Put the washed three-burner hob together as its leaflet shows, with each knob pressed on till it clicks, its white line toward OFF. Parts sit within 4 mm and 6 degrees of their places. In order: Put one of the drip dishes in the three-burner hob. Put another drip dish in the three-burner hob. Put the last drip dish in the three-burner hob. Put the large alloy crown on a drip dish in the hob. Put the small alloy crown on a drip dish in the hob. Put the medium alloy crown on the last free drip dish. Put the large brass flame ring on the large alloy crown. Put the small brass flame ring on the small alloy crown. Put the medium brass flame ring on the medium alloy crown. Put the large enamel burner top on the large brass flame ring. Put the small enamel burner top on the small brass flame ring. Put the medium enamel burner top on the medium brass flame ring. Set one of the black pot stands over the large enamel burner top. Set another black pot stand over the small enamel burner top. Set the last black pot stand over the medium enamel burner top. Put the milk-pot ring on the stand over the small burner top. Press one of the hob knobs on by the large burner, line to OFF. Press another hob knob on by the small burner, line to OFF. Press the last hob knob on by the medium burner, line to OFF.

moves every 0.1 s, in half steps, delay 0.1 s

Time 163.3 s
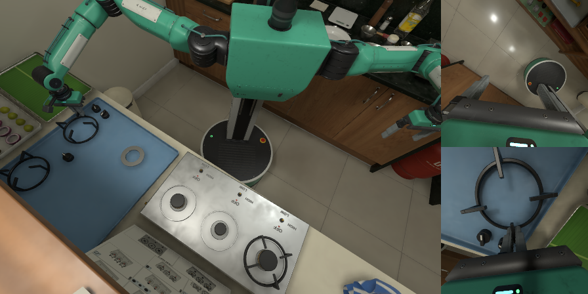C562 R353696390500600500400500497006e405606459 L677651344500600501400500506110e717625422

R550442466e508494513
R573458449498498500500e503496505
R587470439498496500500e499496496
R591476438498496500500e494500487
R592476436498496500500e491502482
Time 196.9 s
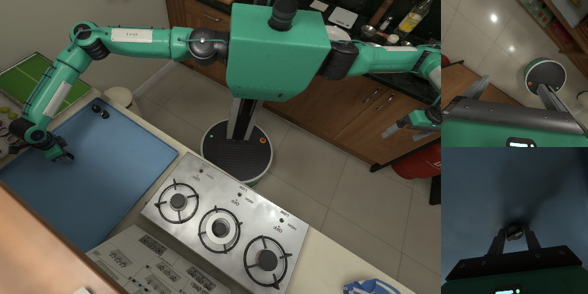C562 R351706339500600500438500579035e393623417 L677651344500600501400500506110e717625422

R502498502
hold
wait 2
R504484501
R510470500500498500500
R530458493500494500500
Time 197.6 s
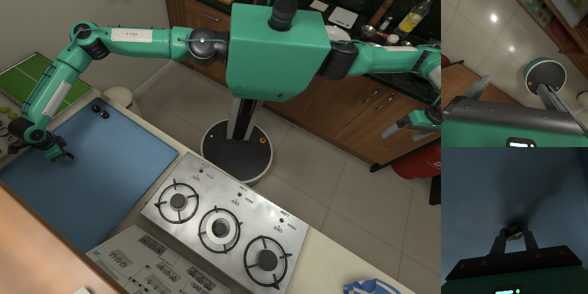C562 R352703338500600500438500578035e393622418 L677651344500600501400500506110e717625422

R551456488500490500500
R577458478500484500500
R596462473500480500500
R604464471500480500500
R606466471500480498500
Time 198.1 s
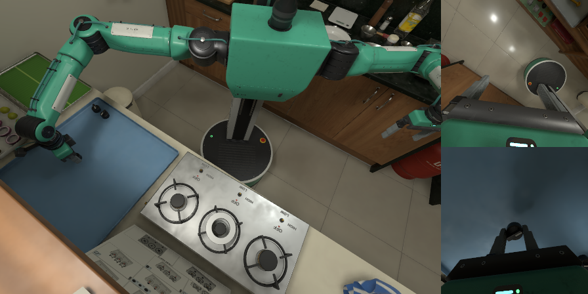C562 R372693332499600500427499569035e393619421 L678651344500600501400500506110e717625422

R606466471500480498500
R604466471500480498500
R604466471500478498500
R606466471500478498500
R606466471500478500500
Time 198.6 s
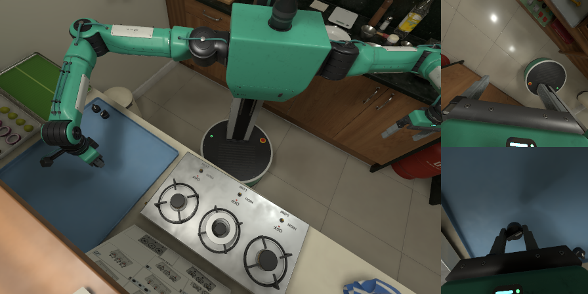C562 R400685324500600500415500553035e393622417 L678651344500600501400500506110e717625422

R604466471500480500500
R604466471500480498500e501516447
R604466471500480498500e501512443
R604466471500478500500
R604466471500478500500
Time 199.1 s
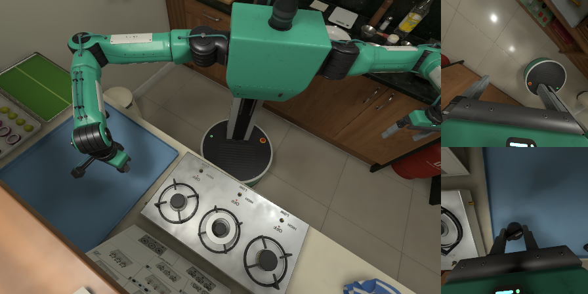C562 R428676316500600500407500536035e394626403 L678651344500600501400500506110e717625423

R604466471500480500500
R604468471500480500500
R606476471500478498500
R606482471500478498500e531514410
R608488471500478500500e535508409
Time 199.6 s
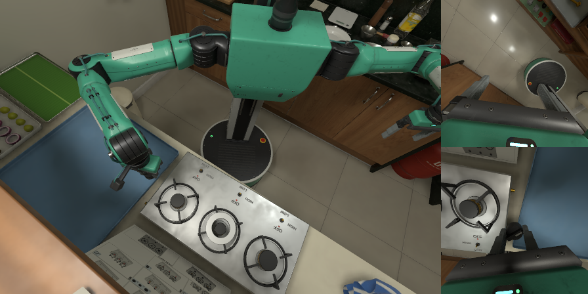C562 R456669308500600501402500517035e400630380 L678651344500600501400500506110e717625423

R608494471498478500500
R608498469498478500500
R608498469500478500500
R608496471500478500500
R606496471500480500500
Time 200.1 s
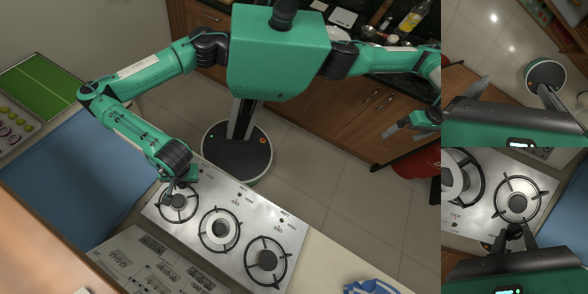C562 R485668300499600500400500497035e414634356 L678651344500600501400500506110e717625423

R606496471500480500500e568488418
R606498471498478498500e572472423
R606496471498478498500e577480428
R606498469498478498500e582490431
R606498469498478500500e590496434
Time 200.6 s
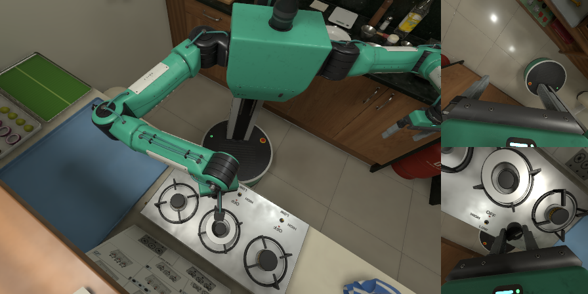C562 R514668291500600501403500477035e434630335 L678651344500600501400500506110e717625423

R606500471500478500500e593502440
R606500471500478500500e594498447
R604508471498478500500
R604514471498480500500
R604520471498480498500
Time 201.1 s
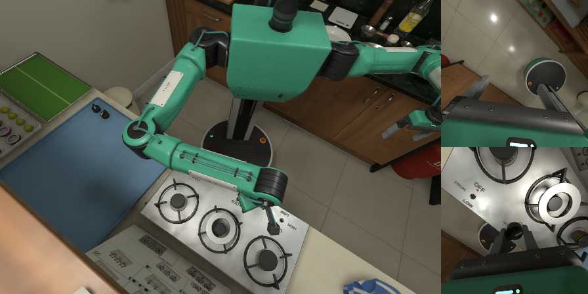C562 R542670283499600501409500459035e459630322 L678651344500600501400500506110e717626423

R604524471498478498500
R600524472498478500500
R587522476498482500500e594500483
R574520480498486500500e581496489
R553512484498488498500
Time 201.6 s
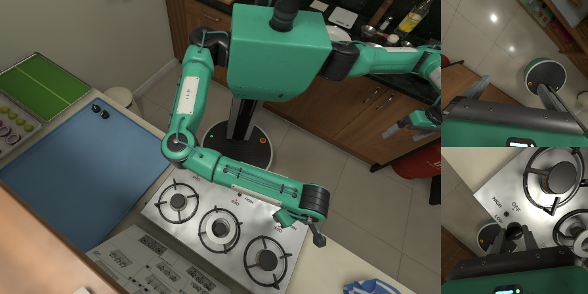C562 R568676276499600501418500443035e484630316 L678651344500600501400500506110e717626423

R534508489498492498500
R515502494
hold
R498498502500500500500
hold
R497504504
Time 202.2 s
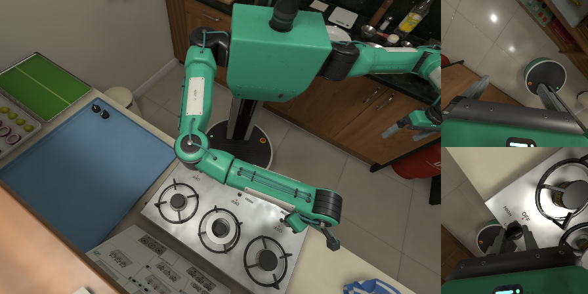C562 R573677274500600500420500440035e490631316 L678651344500600501400500506110e717626423

R491530507
R486554510
R489548508
R493528505
R497516504
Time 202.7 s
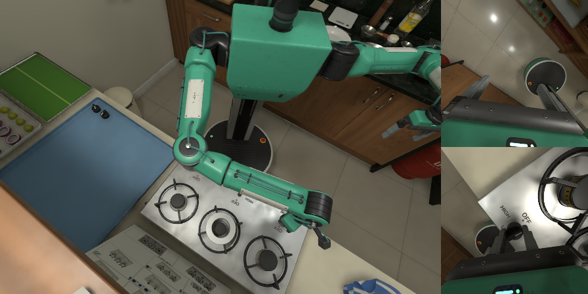C562 R571687275500600500420500441035e487636317 L678651344500600501400500506110e717626423

R499514504
R498514502
R498514502
R498514502
R498520502
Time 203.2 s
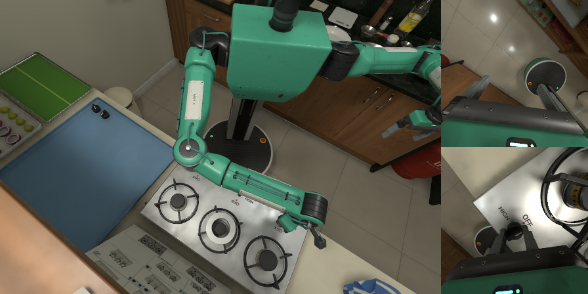C562 R571690275500600500420500441035e487638317 L678651344500600501400500506110e717626423

R498524502
R498528502
hold
hold
R498516502
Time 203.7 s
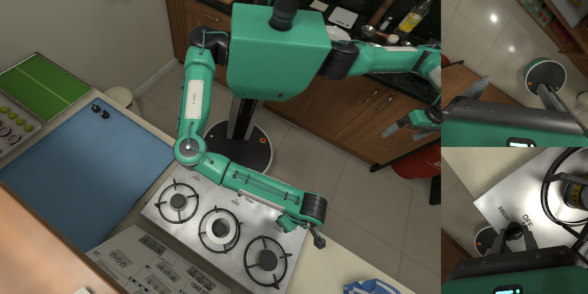C562 R571690275500600500420500440035e488639317 L678651344500600501400500506110e717626422

R498506502
R498500502
R497496504
hold
R497494504
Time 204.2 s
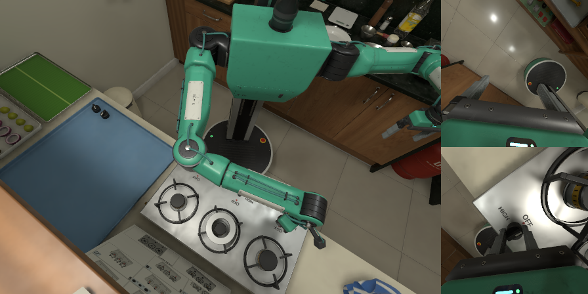C562 R571690275500600500420501441035e487639317 L678651344500600501400500506110e717626422

hold
hold
R497498504500500500500
hold
hold
hold
R498498502
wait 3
R498498502500500500515
hold
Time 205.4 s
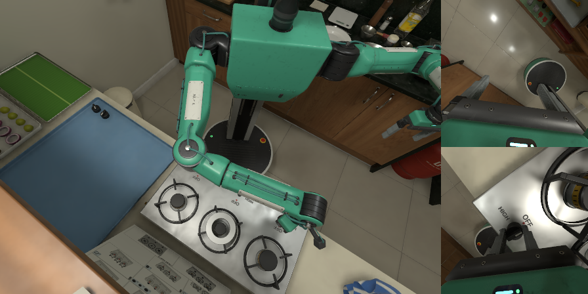C562 R571690275501600501420501441043e487639317 L678651344500600501400500506110e717626423

hold
hold
R497494504
R497482504500500502500
R495464505
R488448510500502500500
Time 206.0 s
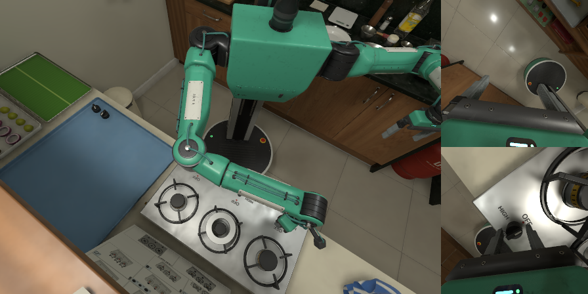C562 R570688276500600501420500441050e487637317 L678651344500600501400500506110e717626423

R470442521
R443456541500504500500
R416476557500508500500
R404492565500510500500e397502522
R404498565500508500500e398504528
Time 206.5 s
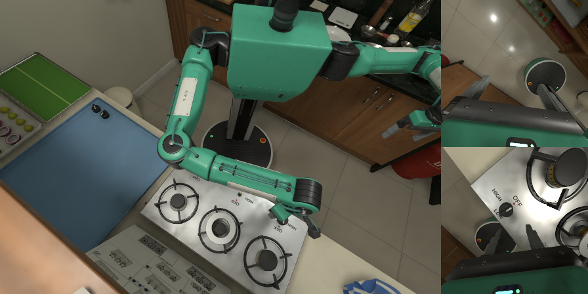C562 R557678285500600500417500444050e468635319 L678651344500600501400500506110e717626422

R406502566502508500500
R404504565502508500500
R402504563502508500500
R402504563502508500500
R400504563502508500500
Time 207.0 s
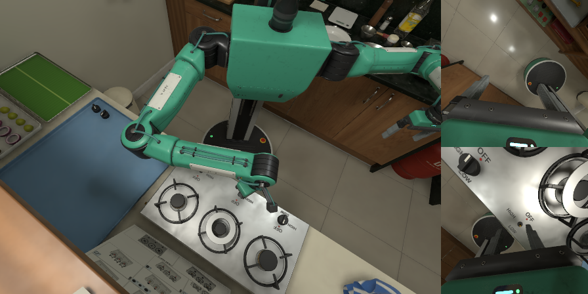C562 R532678301500600500413500450050e442637331 L678651344500600501400500506110e717626423

R400504563502508500500
R401504561502508500500e407496574
R401504559502508500500e410490580
R399504556500508500500
R397504556500508500500
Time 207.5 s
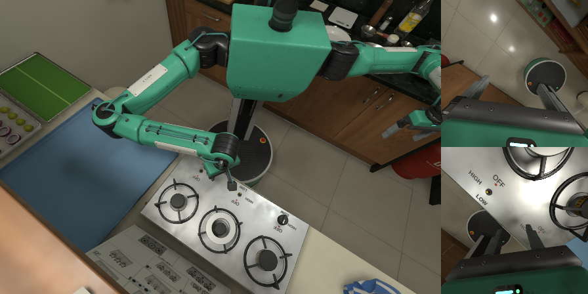C562 R506679316500600500410500457050e418636351 L678651344500600501400500506110e717626423

R399504556502508500500
R399504556502510500500
R400504554502508500500
R400504554500508500500
R400508554500508500500
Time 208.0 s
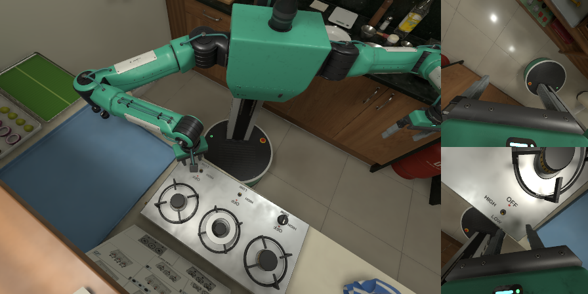C562 R480681330500600500407500464050e399632383 L678651344500600501400500506110e717626423

R400508554500508500500
R400508554500508500500
R402508555500508502500
R402510555502508502500
R402508555500508500500
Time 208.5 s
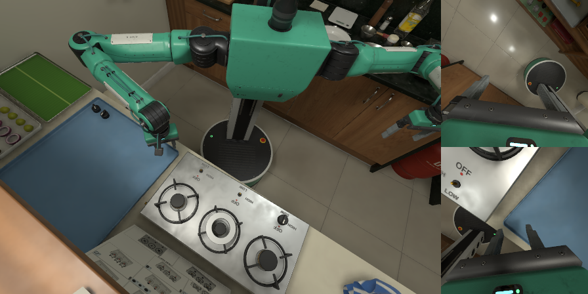C562 R453683344499600500404499471050e393621418 L678651344500600501400500506110e717626422

R401508557500510500500e515454620
R401508559500510500500e522460613
R403510559500508500500e528464602
R403510561500508500500e531464594
R406510564500508500500
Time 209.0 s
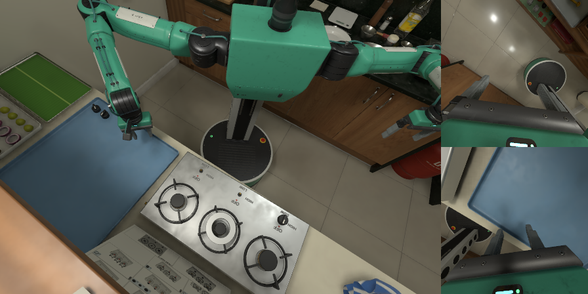C562 R427686359500600500402500478050e399610448 L678651344500600501400500506110e717626422

R407508562500508502500
R406510564500508502500
R406508564500508500500e533482558
R408508566500508500500e532488554
R410510566500508500500e527490543
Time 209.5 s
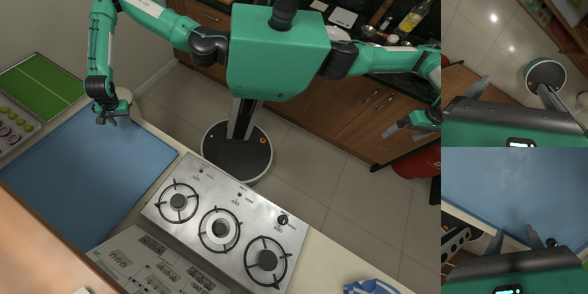C562 R402688375500600500401500485050e408604465 L678651344500600501400500506110e717626422

R410510568500508502500e525490534
R412508565500508502500e521492530
R421506558500508502500e516498523
R435506548502506500500
R454504535502504500500
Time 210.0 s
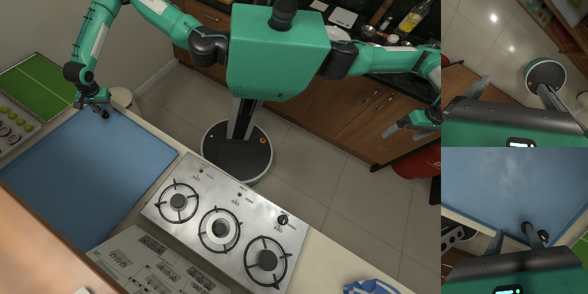C562 R380691392500600499400499492050e413602472 L678651344500600501400500506110e717626422

R470504523
R486500512500502502500
hold
hold
hold
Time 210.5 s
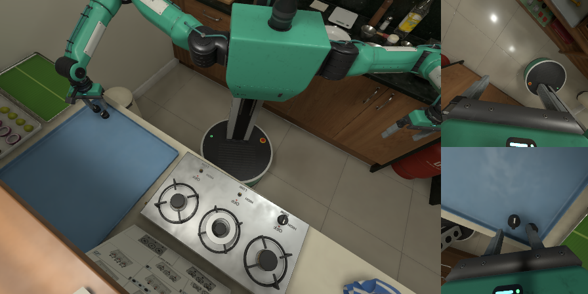C562 R374692396499600500400499494050e414602473 L678651344500600501400500506110e717626422

hold
hold
R500500500
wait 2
R500504502
R500526500500500498500
R502548500
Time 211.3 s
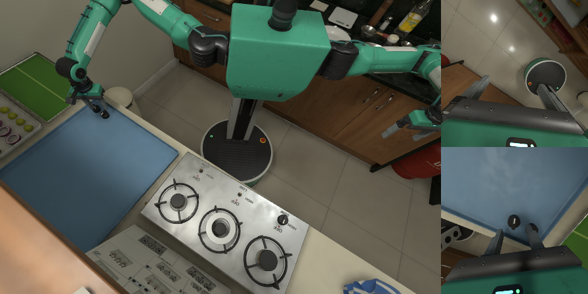C562 R374694396499600500400499494050e413603472 L678651344500600501400500506110e717626422

R502558500
R500554502e488518488
R500536502e491512490
R502518500e495504493
R502506500e498502498
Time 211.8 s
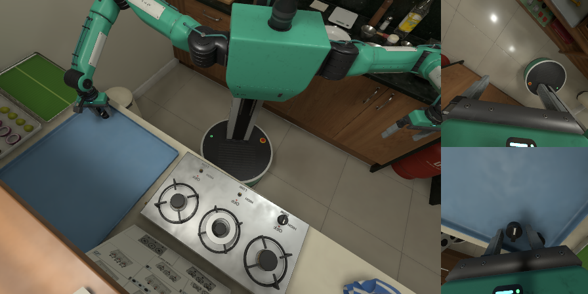C562 R374705396500600500400500494050e410605468 L677651344500600501400500506110e717626422

hold
R500500502
R500500502500500500460
R500498502500500500460
R502498502498500500460
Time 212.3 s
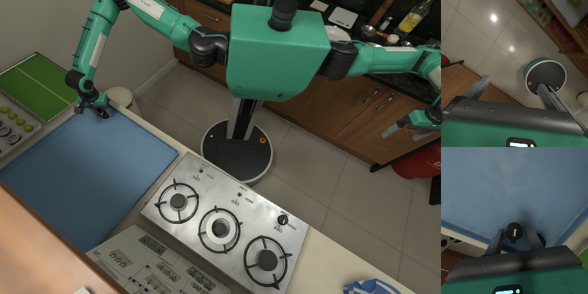C562 R374706395500600500400500494035e410606468 L678651344500600501400500506110e717626422

R502498502498500500490
R502498500500500500490
R500498500500500500490
hold
hold
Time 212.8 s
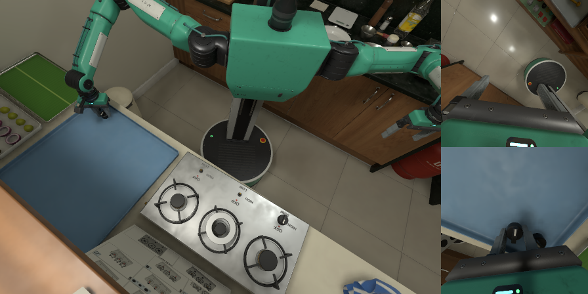C562 R374706396500600500400500494034e410606469 L678651344500600501400500506110e717626422

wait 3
R502486500
R507470497
R525458486500502500500
R543452471
R566458456500504500500
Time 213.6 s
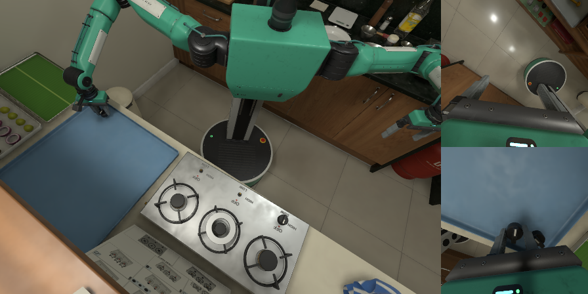C562 R378699393500600500400500495034e412603470 L678651344500600501400500506110e717626422

R582466447e492502487
R591476440500504498500e485506479
R593482438500506498500e479506468
R595486439500506500500e476508464
R595486439500506500500e471516453
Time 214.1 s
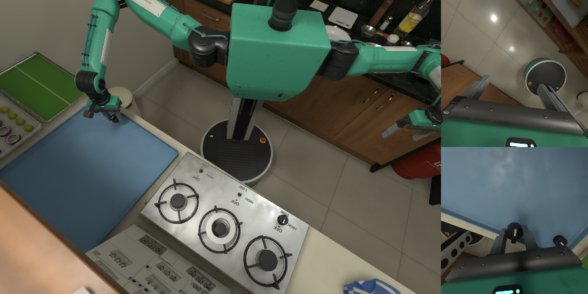C562 R400692379500600500400500499034e408604464 L678651344500600501400500506110e717626422

R595484441e470522450
R593484438500504500500e466526438
R593486440500506500500e465530429
R595486441
R595486441498504498500
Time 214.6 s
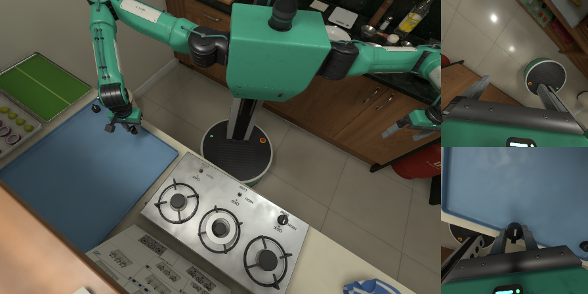C562 R425689362499600500400499504034e399611446 L678651344500600501400500506110e717626422

R595484441498506498500
R595484441500506500500
R595486441500504500500
R595486441500504500500
R595484443500504500500
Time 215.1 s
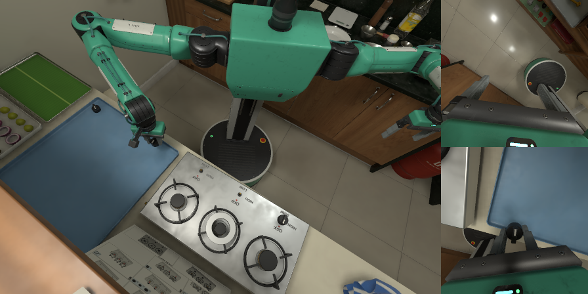C562 R450685346500600500400500509034e393623415 L678651344500600501400500506110e717626422

R595484443498506500500
R595486443498506500500e524534364
R597486443500504500500e535524360
R597486443500504500500e542524367
R595488443498504500500e553526375
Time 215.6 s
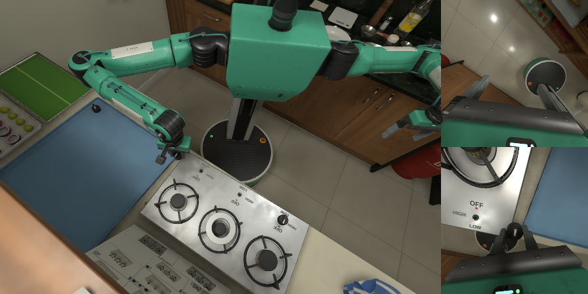C562 R476682331500600501401500513034e401632379 L678651344500600501400500506110e717626422

R595490443498506500500e560518380
R594492445e570516386
R597492443500504500500e577514391
R597492443498506500500
R596492445498506500500
